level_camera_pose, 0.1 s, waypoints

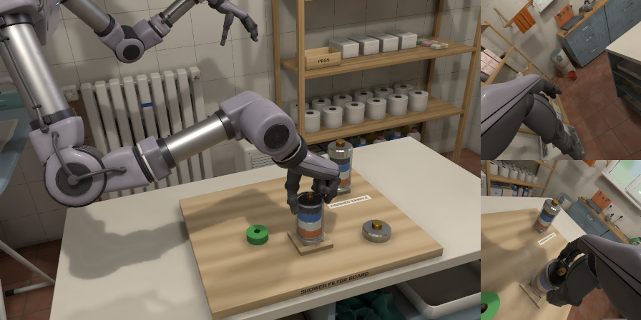R 105 467 688, -1 100 -1, 85 1 52, 60, tips 15 9 124, 24 84 125, 5 83 125, -12 41 56, -28 40 51. L -28 298 1461, 0 100 0, -96 0 -28, 96, tips 15 12 123, 26 -105 124, 5 -106 125, -16 -106 122, -40 -102 103. Base. Camera 593, -4 47 88, 100 8 0
R526617422499600499585501552060t500500500i500500500m500500500r500500500l500500500 L493574615500600500404500472096t500500500i500500500m500500500r500500500l500500500 B500500500

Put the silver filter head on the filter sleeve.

R527609422500600500585500553068t500496500i501504500m500504500r500498508l500498506
